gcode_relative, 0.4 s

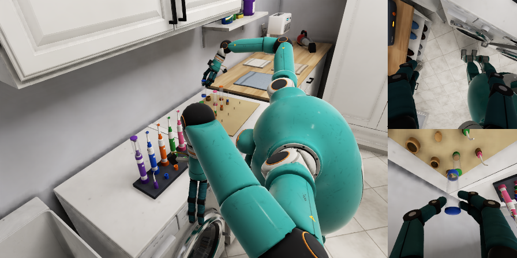R 454 -545 223, 50 29 -81, -53 85 -2, 21, tips 0 -20 146, 12 18 147, -12 19 147. L 246 312 277, 0 1 -100, 0 -100 -1, 126, tips 0 75 145, 12 -74 147, -12 -74 147. Base. Camera 120 717 772, 27 -79 -55, -96 -27 -7

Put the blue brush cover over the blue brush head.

T1 G91 G1 X15.6 Y85.0 Z44.1 A0.3 B-0.1 C-0.1 S6.2
